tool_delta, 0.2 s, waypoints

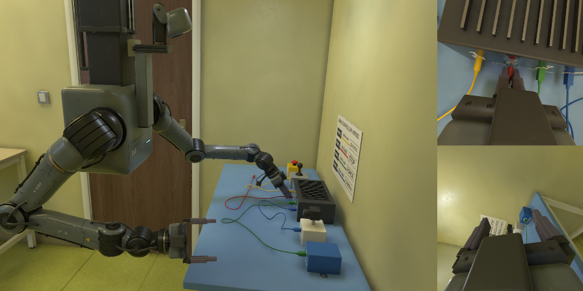R -6 519 854, 100 -4 2, 4 89 -46, 94. L 359 666 1528, 60 80 -7, -13 0 -99, 11. Base. Camera 720, 1 27 96, 100 -2 0

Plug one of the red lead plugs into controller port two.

R500500500 L509500503499502500489 B500500500
